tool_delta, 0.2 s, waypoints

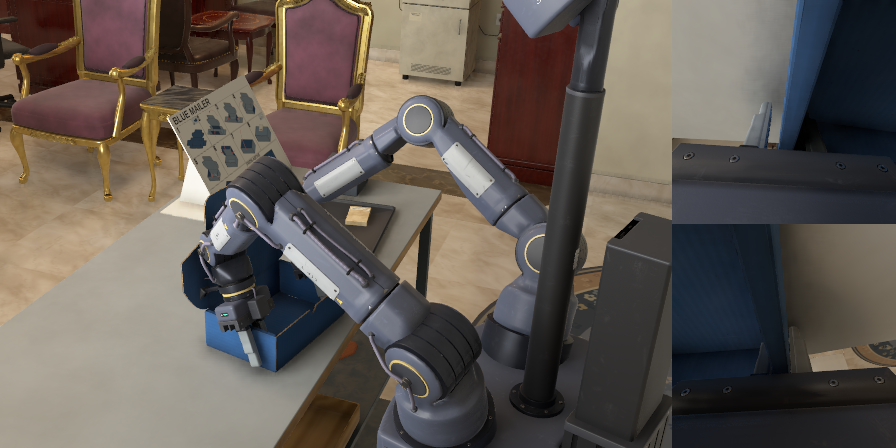R 7 924 1529, 31 93 -18, 52 0 86, 10. L -120 919 1316, 31 91 -26, 52 7 85, 26. Base. Camera 945, 1 44 90, 100 -2 0

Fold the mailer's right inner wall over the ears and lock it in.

R494500518500483500503 L498498515502492500500 B500500500
